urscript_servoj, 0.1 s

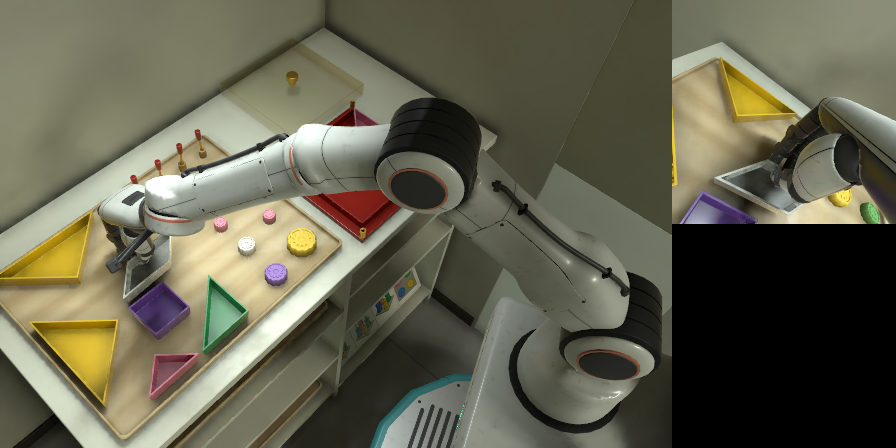R joints -5 45 85 -54 23 60, 819 30 48, 3 0 -100, 94 -33 3, 0, tips 21 57 176, 34 74 178, 8 76 177, -14 58 85, -30 57 77. Torso joints 530. Base. Camera 277 496 1044, 19 -55 -81, -92 -38 4
servoj([-0.0888, 0.7926, 1.4774, -0.9402, 0.4048, 1.0524])
rq_move(255)
set_thumb([0.021, 0.057, 0.176])
set_index([0.034, 0.074, 0.178])
set_middle([0.008, 0.076, 0.177])
set_ring([-0.014, 0.058, 0.085])
set_little([-0.030, 0.057, 0.077])
set_torso([0.530])
set_base([0.000, 0.000, 0.0000])

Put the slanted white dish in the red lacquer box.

servoj([-0.0779, 0.7181, 1.4980, -0.8232, 0.4504, 0.8977])
set_thumb([0.025, 0.084, 0.164])
set_index([0.030, 0.060, 0.172])
set_middle([0.007, 0.063, 0.170])
set_ring([-0.014, 0.059, 0.082])
set_little([-0.030, 0.058, 0.074])
